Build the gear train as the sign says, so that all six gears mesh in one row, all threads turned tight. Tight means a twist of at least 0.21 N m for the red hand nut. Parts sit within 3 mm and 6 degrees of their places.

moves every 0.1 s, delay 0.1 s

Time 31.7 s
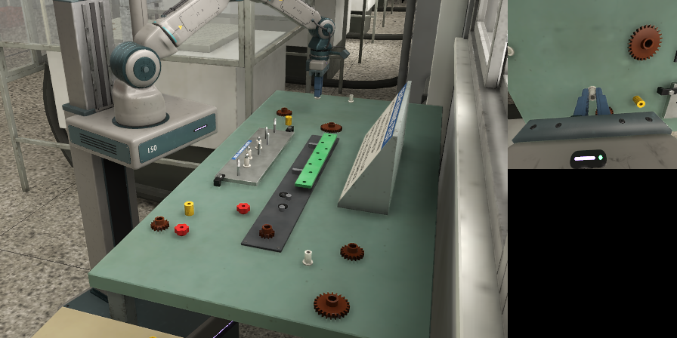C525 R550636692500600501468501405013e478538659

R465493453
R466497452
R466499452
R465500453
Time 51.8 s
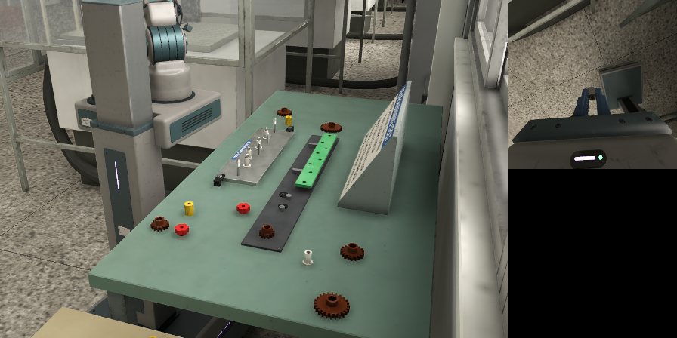C525 R413632756500600500581500441013e409506701

B501499531
R501500500 B500499519
R501500500 B499499506
R502500500 B492499499
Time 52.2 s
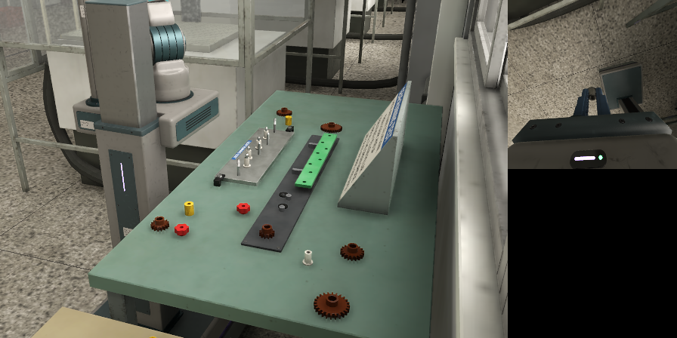C525 R403632755500600500586500448013e403506699

B479499498
B465500496
B453500491
B444501489
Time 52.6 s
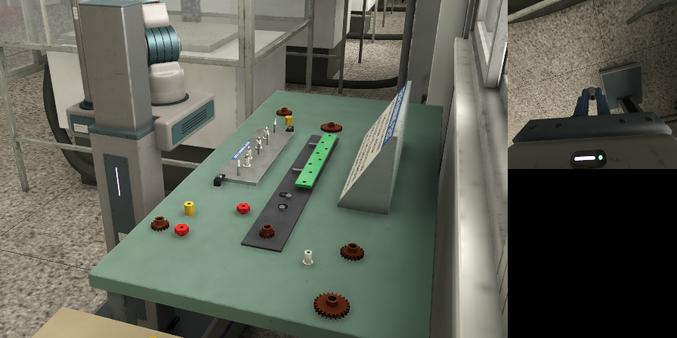C525 R398632746500600500586500449013e399506692

B437501490
B433502491
B431502493
B433502494
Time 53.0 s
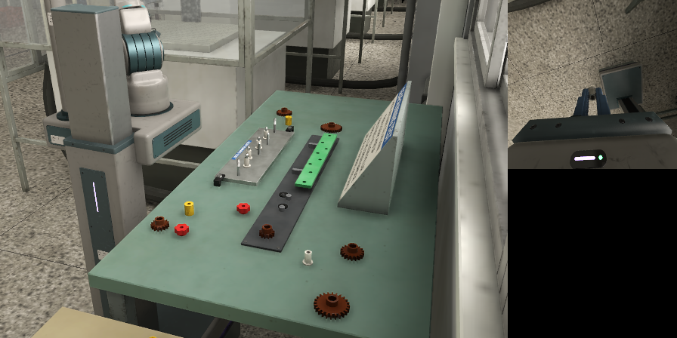C525 R389632722500600500586500449013e391506670

B438502496
B445502497
B454502498
B465502499
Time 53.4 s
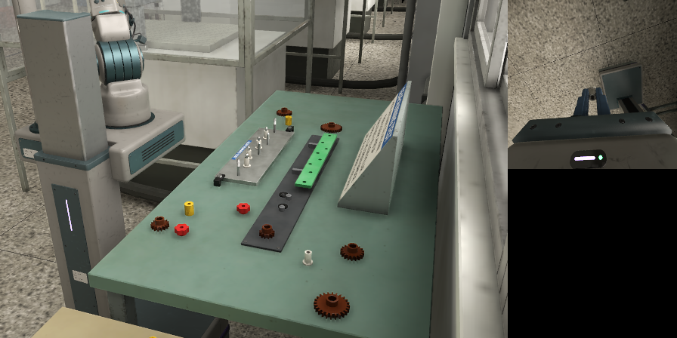C525 R381632700500600500585500448013e382506646

B478502501
B491502502
B499502499
B502502492
